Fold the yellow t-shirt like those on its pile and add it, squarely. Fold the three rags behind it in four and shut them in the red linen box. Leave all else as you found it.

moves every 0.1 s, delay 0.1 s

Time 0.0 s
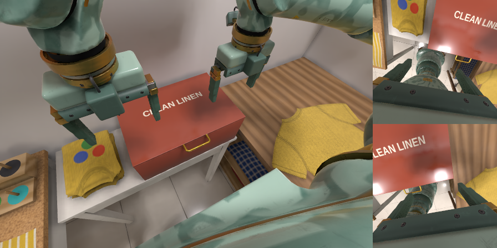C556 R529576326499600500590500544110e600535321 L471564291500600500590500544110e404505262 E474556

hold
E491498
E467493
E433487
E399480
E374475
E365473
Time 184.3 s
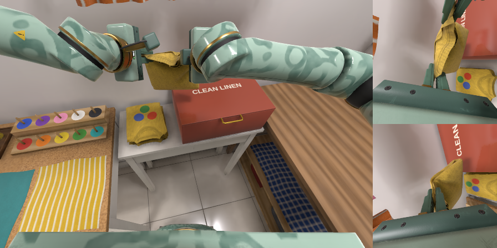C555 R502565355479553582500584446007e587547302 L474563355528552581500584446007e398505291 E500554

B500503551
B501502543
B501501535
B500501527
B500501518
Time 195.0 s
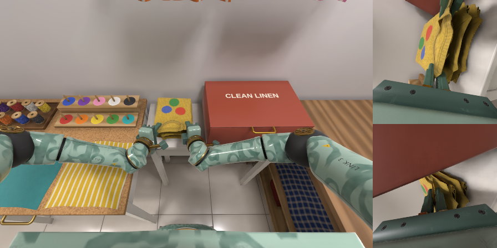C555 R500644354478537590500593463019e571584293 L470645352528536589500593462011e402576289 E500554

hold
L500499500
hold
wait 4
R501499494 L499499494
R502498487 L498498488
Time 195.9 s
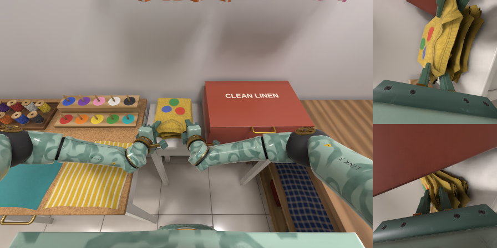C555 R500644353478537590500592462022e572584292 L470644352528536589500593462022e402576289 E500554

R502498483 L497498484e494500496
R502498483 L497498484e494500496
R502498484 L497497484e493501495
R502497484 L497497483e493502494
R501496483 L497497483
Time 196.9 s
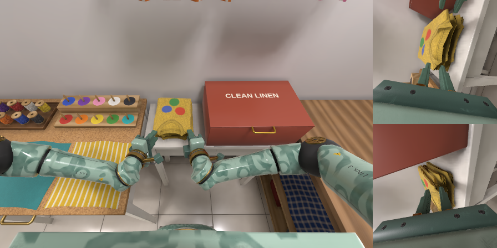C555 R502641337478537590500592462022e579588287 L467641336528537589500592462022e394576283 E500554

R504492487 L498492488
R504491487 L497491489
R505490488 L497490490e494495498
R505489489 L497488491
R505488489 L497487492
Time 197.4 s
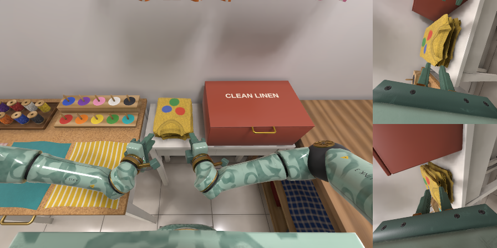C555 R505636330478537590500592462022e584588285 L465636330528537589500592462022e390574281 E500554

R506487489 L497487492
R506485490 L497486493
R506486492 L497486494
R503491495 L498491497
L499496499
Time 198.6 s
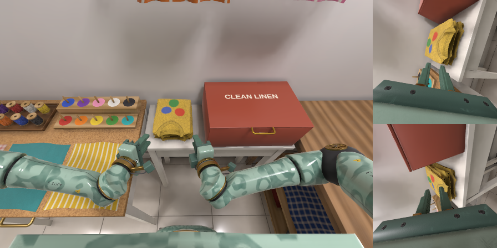C553 R505630325476537590501592462022e587588285 L461630325526536589501593462022e385572275 E499552

E441407
E434396
E439406
E458435
hold
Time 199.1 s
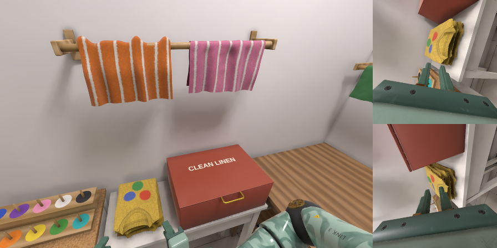C526 R478639319451537579512592464022e567598305 L436639306499536593512593464022e377582236 E482526

hold
hold
hold
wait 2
R510486500497503506512 L497486500502499501512
R518472500493506512500 L494472500503497502500e494490496
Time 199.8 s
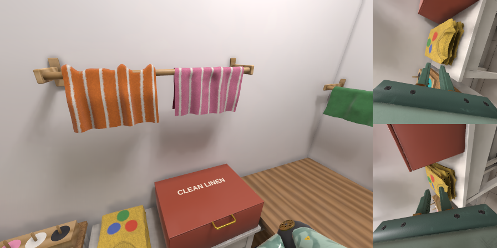C523 R475640318448537577512592464022e567599306 L433640304496536593513593464022e377583232 E480523

R522465500491507515500 L492466499504497502500e492487495
R521467501491507515500 L492467500504497503500e493488495
R519470502491507515500 L492470501504497503500
R517472502491507515500 L493471501504497502500
R515476503492507515500 L494476501504497502500
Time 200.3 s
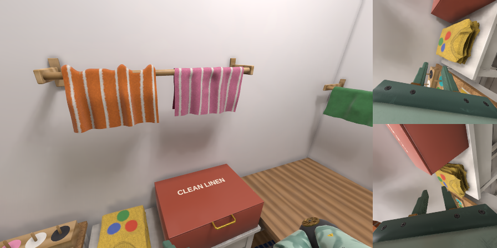C523 R486624318448536577484585449034e581595305 L429624304489530595511595471034e373577229 E480523

R513479503492507515500e516494498 L495479502503498502500
R510482504491507515500 L497482502
R509483505491507515500 L497484503
R508486505491506515500 L497485503501500500500
R508486506492506515500 L497486503e497491501
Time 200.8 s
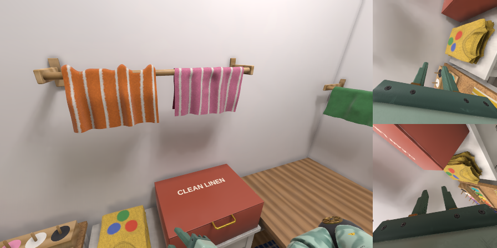C523 R492614321448535578456567440034e588593303 L427614306486527595509596474034e371573228 E480523

R507487507492507515500 L498486503
R506488507491507515500 L498488503
R505488508491507515500 L497488503
R505488508491506515500 L497489503
R505489508492506515500 L498489504
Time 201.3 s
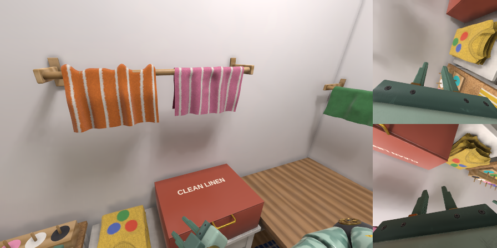C523 R495607324448534578434542438034e593591301 L426607307486526596509596475034e370569227 E480523

R504490508492507515500 L498490504
R503490509491507515500 L498490504
R503491509491507515500 L497490504
R503491509491507515500 L497490504
R503491509492506514500 L498491504
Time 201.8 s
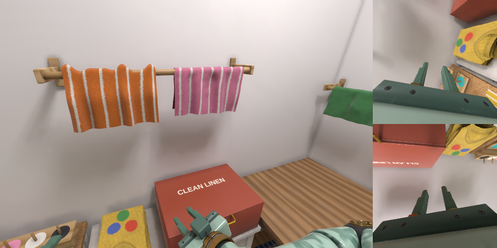C523 R497602329448532579419511442034e596591300 L424602310486526596510596475034e369566227 E480523

R503491509492506515500 L498491504
R503492509491507515500e503497499 L498492504
R503492508491507515500e502498500 L498492504
R503491508491506515500 L497491504
R503492508491506515500 L497492504
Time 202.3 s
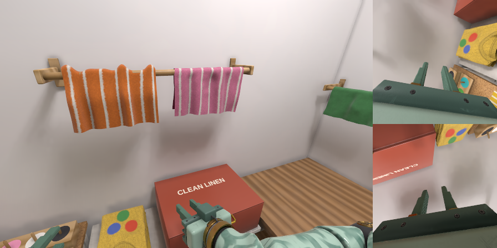C523 R498598334449531580414480453034e597591299 L423598312486526596510596475034e368564227 E480523

R503491509491507514500 L497492504e500492502
R502492508492506515500 L497492504
R502492507492506515500 L497492504
R502492508491506515500 L497491504
R502492508491505515500 L498491504
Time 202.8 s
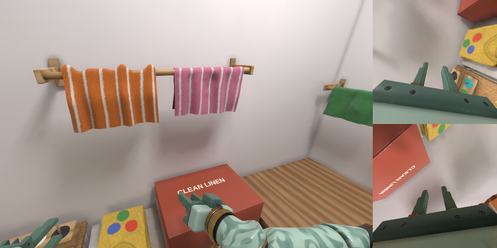C523 R499594338449530581419451468034e598591298 L421594314486526596510596475034e368560227 E480523

R502492508491505516500 L497492504
R502492508492506515500 L497492504
R502492508492506515500 L497493503
R502493508491506515500 L497493504
R502493508491505516500 L497493504
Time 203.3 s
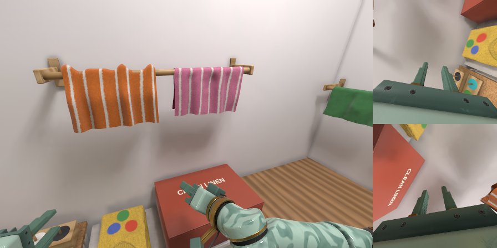C523 R500590342449529581432428483034e598592297 L420590316486526596510596475034e367558227 E480523

R501493508491505516500 L498493504
R501493509492506515500 L497493504
R500494508492506515500 L497493504
R500494509491506515500 L497493504
R501493509491505516500 L497493504
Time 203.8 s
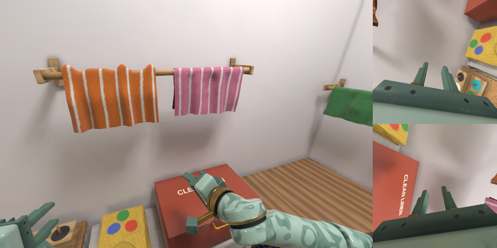C523 R501587347449528581457410504034e597595296 L418587319486526596510596475034e367556227 E480523

R501494509491505515500 L497494504
R500494508492506515500 L497494504
R500494508492506515500 L497495504
R500495508492505514500 L497495504
R500497505495503509500
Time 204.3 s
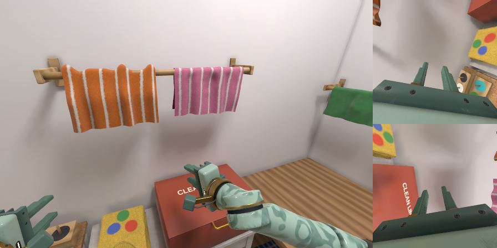C523 R501584351449527582482404520034e594598295 L417584321486526596510596475034e367554226 E480523

hold
R500500499500500501500 L500499500
hold
hold
hold
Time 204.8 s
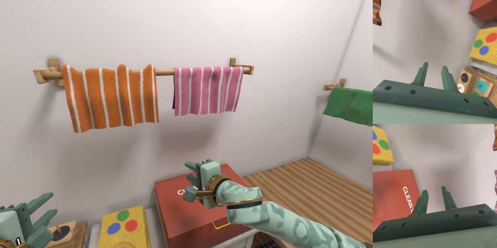C523 R501583353449526582491404525034e593599294 L416583322486526596509596475034e367554227 E480523

R500499500
E509499
E531496
E559492
E576489
E572490
hold
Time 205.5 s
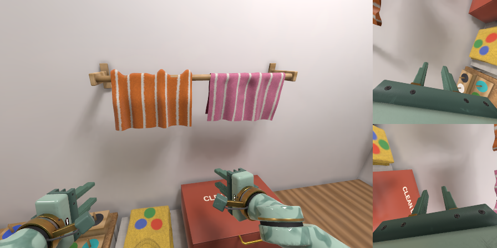C521 R534584348472526592498404526034e607600267 L444584340512526596503596473034e371555261 E495521

hold
hold
hold
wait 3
B500500499
B502498492
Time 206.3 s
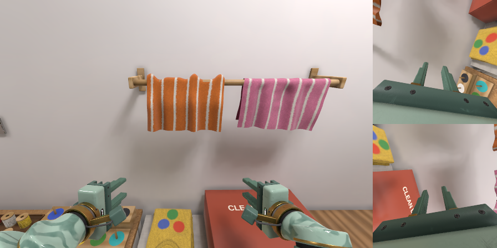C520 R543584345480526594500404527034e610600258 L454584344520526594500596473034e375555272 E500520

B505495481
B508493469
B510490457
B513487447
B515485437
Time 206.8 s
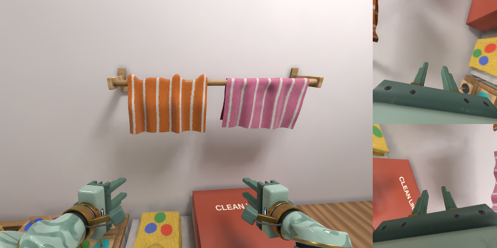C520 R544584344480526594500404527034e610600258 L454584344520526594500596473034e375555272 E500520

B516483430
B518481424
B519480421
B519480419
B518480419
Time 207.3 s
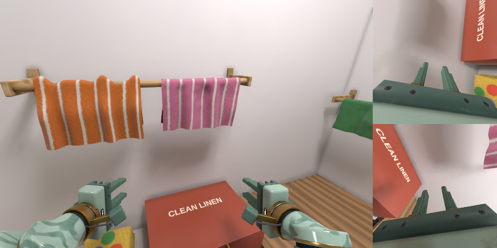C520 R544584344480526594500404527034e613600255 L454584344520526594500596473034e377555276 E500520

B518481422
B517482427
B516483434
B514485442
B512488452
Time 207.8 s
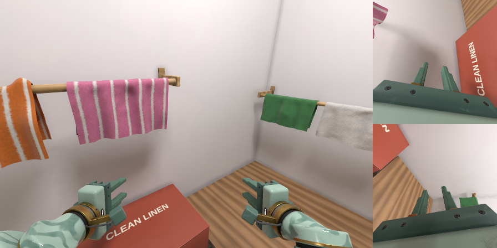C520 R543584344480526594500404527034e612600256 L454584344520526594500596473034e376555275 E500520

B509491462
B506494474
B503497487
hold
B501500499
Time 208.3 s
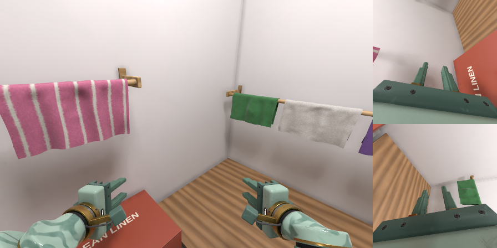C520 R543584344479526594500404527034e610600258 L453584344520526594500596473034e374555272 E500520

B501500497
R501500500 B501499495
B501498493
B502498492
B503498490
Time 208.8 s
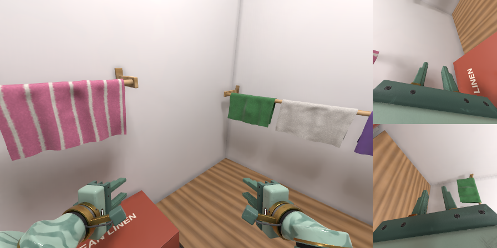C520 R544584344480526594500404527034e610600258 L454584344520526594500596473034e375555272 E500520

B503497488
B503497487
B503497486
B504497485
B504496484
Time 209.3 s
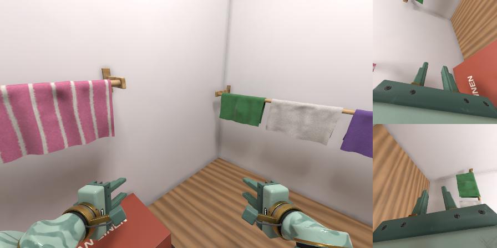C520 R544584344480526594500404527034e611600257 L454584344520526594500596473034e375555273 E500520

B504496483
B504496482
B505496482
B505495482
B505495482
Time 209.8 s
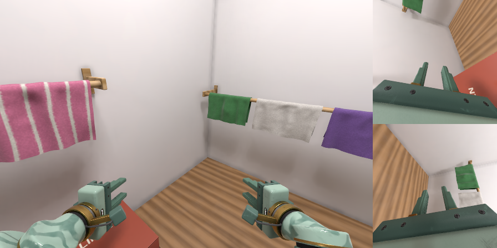C520 R544584344480526594500404526034e611600257 L454584344520526594500596473034e375555273 E500520

B504496482
B504496482
B504496482
B504496483
B504496484
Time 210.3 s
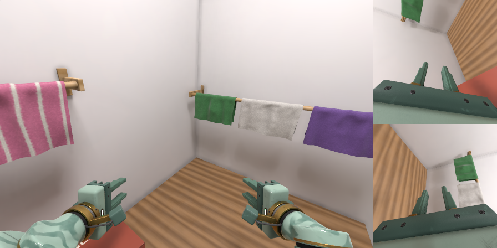C520 R544584344480526594500404527034e611600257 L454584344520526594500596473034e375555273 E500520

B504496485
B504497486
B503497487
B503498489
B502498491
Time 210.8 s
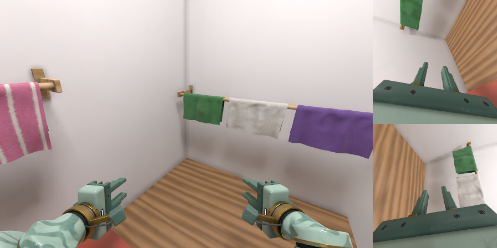C520 R544584344480526594500404527034e611600257 L454584344520526594500596473034e375555272 E500520

B502498492
B502498493
B501499495
B501499497
hold
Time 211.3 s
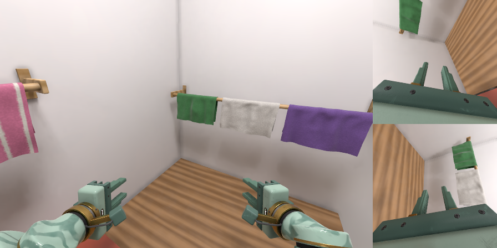C520 R544584344480526594500404527034e610600258 L454584344520526594500596473034e374555272 E500520

hold
B500500499
B500500498
B500500498
B501499497
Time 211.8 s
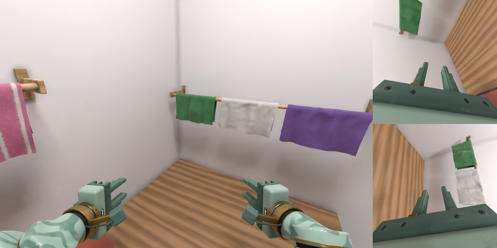C520 R544584344480526594500404527034e610600258 L454584344520526594500596473034e375555272 E500520

B501499497
B501499496
B501499496
B501499495
B501499494
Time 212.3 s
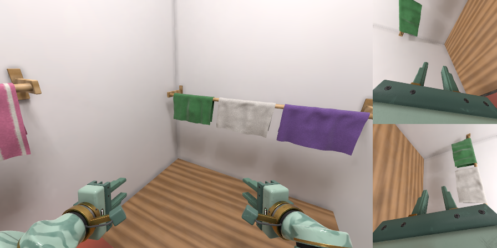C520 R544584344480526594500404527034e611600258 L454584344520526594500596473034e375555272 E500520

B502499494
B502498494
B502498493
B502498493
B502499492
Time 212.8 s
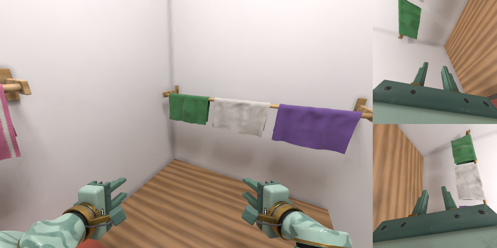C520 R544584344480526594500404527034e610600258 L454584344520526594500596473034e375555272 E500520

B502498492
B502498492
B502498491
B502498491
B502498491
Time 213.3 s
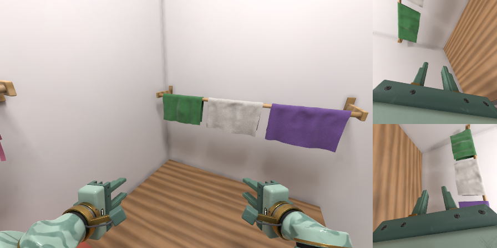C520 R544584344480526594500404527034e611600258 L454584344520526594500596473034e375555272 E500520

B502498491
B502498491
B502498491
B502498490
B503498490
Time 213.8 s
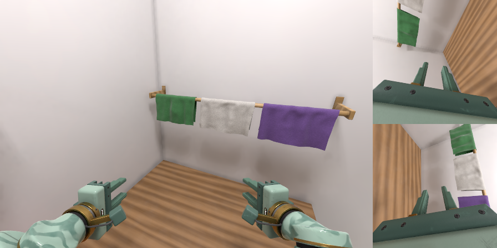C520 R544584344480526594500404527034e610600258 L454584344520526594500596473034e374555272 E500520

B503497491
B502497491
B502498491
B502498491
B502498492
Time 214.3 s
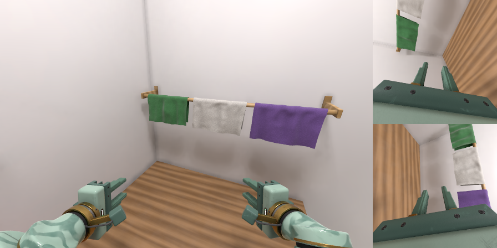C520 R544584345480526594500404526034e611600258 L454584344520526595500596473034e375555272 E500520

B502498492
B502498492
B502498492
B502499493
B502499493
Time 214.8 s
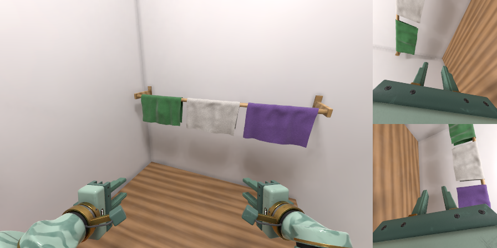C520 R544584344480526594500404527034e610600258 L454584344520526594500596473034e375555272 E500520

B502499494
B501498494
B501499495
B501499495
B501499496
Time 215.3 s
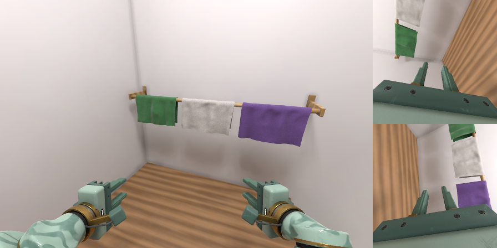C520 R544584344480526594500404527034e610600258 L454584344520526594500596473034e374555272 E500520

B501499497
B501499497
B501499497
hold
hold
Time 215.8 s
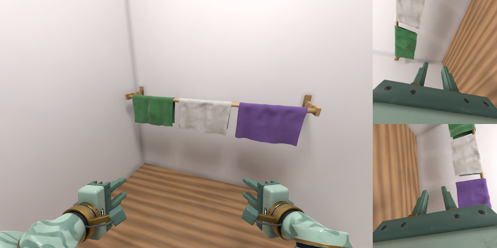C520 R544584344480526594500404527034e610600258 L454584344520526594500596473034e375555272 E500520

hold
B500500499
hold
B500500498
B500500498
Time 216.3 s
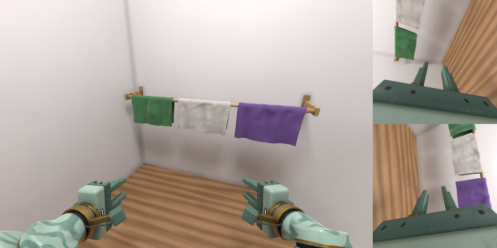C520 R544584344480526594500404527034e610600258 L454584344520526594500596473034e374555272 E500520

B501499497
B501499497
B501499496
B501499495
B501499495
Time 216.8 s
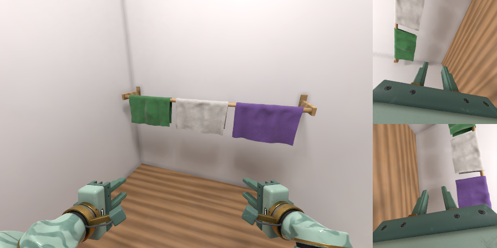C520 R544584344480526594500404527034e610600258 L454584344520526594500596473034e375555272 E500520

B502499494
B502498494
B502498493
B502498493
B502498492
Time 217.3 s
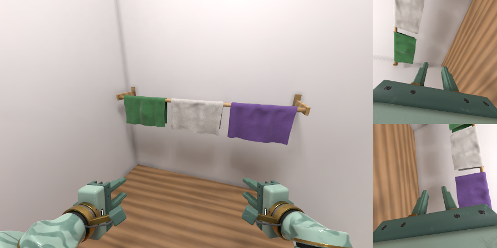C520 R544584344480526594500404527034e610600258 L454584344520526594500596473034e374555271 E500520

B502498492
B502499492
B502498491
B502498491
B502498491
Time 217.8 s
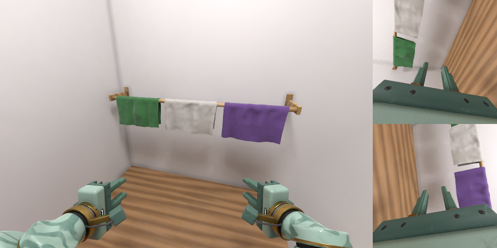C520 R544584344480526594500404527034e610600258 L454584344520526594500596473034e375555272 E500520

B502498491
B502498491
B502498491
B503498490
B503498490
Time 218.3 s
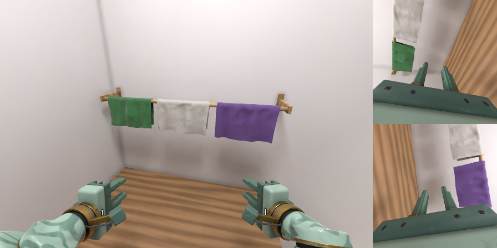C520 R544584344480526594500404527034e610600258 L454584344520526594500596473034e374555271 E500520

B502498491
B502497492
B502497491
B502498491
B502499492
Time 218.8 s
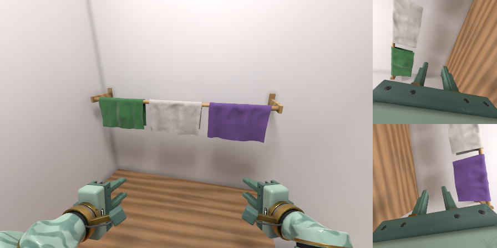C520 R544584344480526594500404527034e610600258 L454584344520526594500596473034e374555272 E500520

B502498492
B502498492
B502498493
B502499494
B502499494
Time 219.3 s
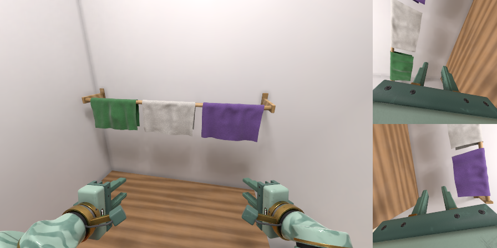C520 R544584344480526594500404527034e610600258 L454584344520526594500596473034e374555272 E500520

B501499494
B501498495
B501499495
B501499496
B501499497
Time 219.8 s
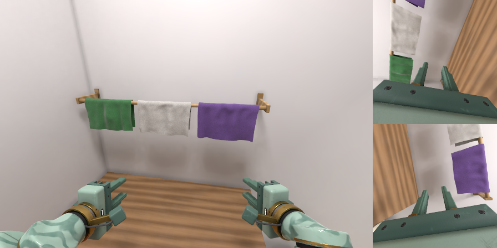C520 R544584344480526594500404527034e610600258 L454584344520526594500596473034e374555272 E500520

B501499497
hold
hold
B500500499
B502499493
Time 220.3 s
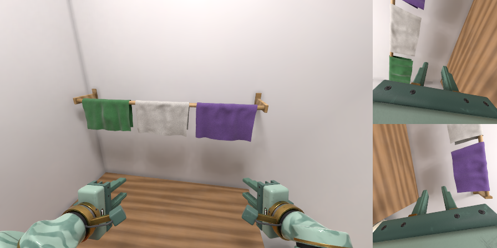C520 R544584344480526594500404527034e610600258 L454584344520526594500596473034e375555272 E500520

B505495480
B508492466
B509491462
B507493470
B504496486
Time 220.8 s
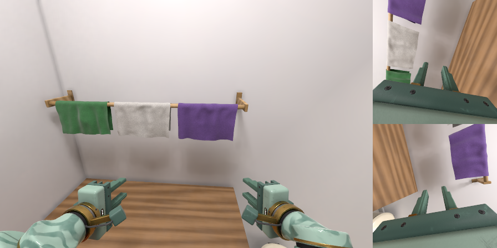C520 R543584344480526594500404527034e609600258 L453584344520526594500596473034e373555270 E500520

hold
hold
hold
hold
hold
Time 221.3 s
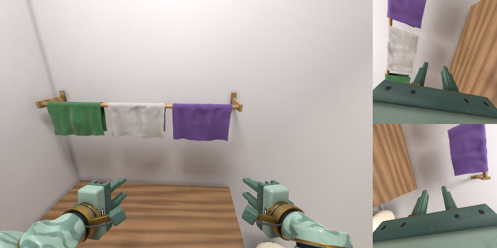C520 R544584344480526594500404527034e610600258 L454584344520526594500596473034e374555272 E500520

hold
hold
hold
hold
hold
R499483505502502500504 L510484505502500500504
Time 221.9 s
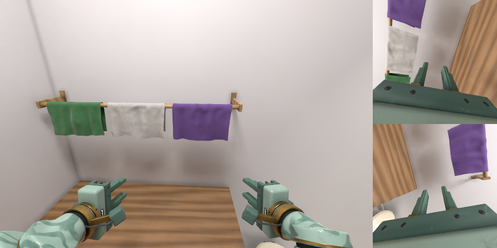C520 R544584344480526594500404527034e610600258 L454584344520526594500596473034e374555272 E500520

R498468510504503499500 L520468511504499500500
R498461515505504499500 L524461516505499501500
R498463516505504500500 L524463517505499501500
R497464517505504500500 L522465518505499500500e523485523
R497466518505505499500 L522466520506499500500e524484522
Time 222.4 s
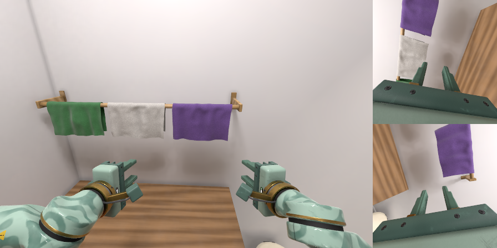C520 R543568351485519597501402520038e602598271 L464568351518520596500598480038e384549283 E500520

R497468520506505499500 L522469522506499500500
R497471521506504499500 L521471523505499500500
R497473522505504500500 L520473523505499501500
R497475523505504500500 L520475524505500501500
R497478524505503499500 L520478526505500500500
